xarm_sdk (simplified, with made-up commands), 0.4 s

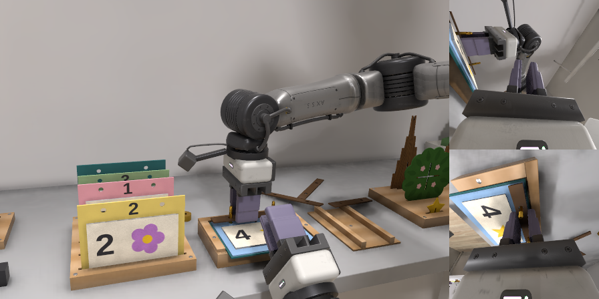R 526 -136 48, 0 0 -100, 80 -60 0, 17. L 417 -41 105, 67 -48 57, -46 34 82, 13. Base. Camera 212 406 343, 53 -80 -28, -83 -56 4
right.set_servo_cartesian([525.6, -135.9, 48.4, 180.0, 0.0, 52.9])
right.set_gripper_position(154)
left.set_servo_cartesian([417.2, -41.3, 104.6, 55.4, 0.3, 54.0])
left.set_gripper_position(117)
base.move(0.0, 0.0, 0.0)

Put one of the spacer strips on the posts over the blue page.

right.set_servo_cartesian([525.5, -136.0, 45.6, 180.0, 0.0, 52.9])
right.set_gripper_position(245)
left.set_servo_cartesian([417.3, -41.4, 104.6, 55.4, 0.2, 54.0])
